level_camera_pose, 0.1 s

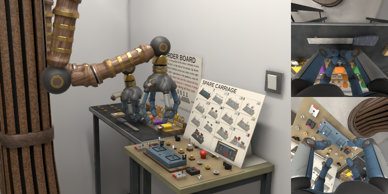R 58 413 1431, 0 100 0, -38 0 92, 78, tips 0 -49 179, 49 0 179, 0 48 179, -48 0 179. L -52 556 1892, 14 99 8, -95 11 29, 10, tips 0 15 179, 16 0 179, 0 -15 179, -15 0 179. Base. Camera 598, 0 23 97, 100 0 0
R514603608500600500462500592078t500500500i500500500m500500500r500500500 L487639723514599508405511529010t500500500i500500500m500500500r500500500 B500500500

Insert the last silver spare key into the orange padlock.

R515603608500600500462500592078 L489641724515598508406512530006t500499500i498500500m500501500r501500500
